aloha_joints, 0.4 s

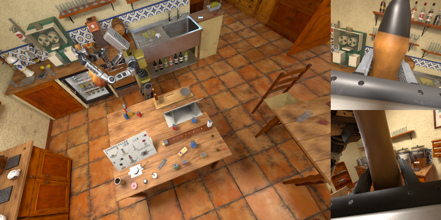R joints 59 0 -23 122 -161 68 19, 487 10 593, 78 59 22, 61 -80 -2, 54. L joints 100 23 -48 72 -41 48 -35, 476 -22 726, 3 -98 19, -100 -3 -1, 47. Torso joints 484. Base. Camera 93 1541 1421, -11 -54 -83, -91 39 -14
[1.753, 0.398, -0.836, 1.254, -0.719, 0.838, -0.613, 0.43, 1.026, -0.003, -0.408, 2.124, -2.811, 1.188, 0.340, 0.49, 0.484, 0.000, 0.000, 0.000]

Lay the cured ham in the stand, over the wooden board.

[1.773, 0.398, -0.831, 1.252, -0.719, 0.835, -0.611, 0.33, 1.034, -0.010, -0.409, 2.140, -2.818, 1.192, 0.347, 0.41, 0.485, -0.108, 0.001, -0.036]
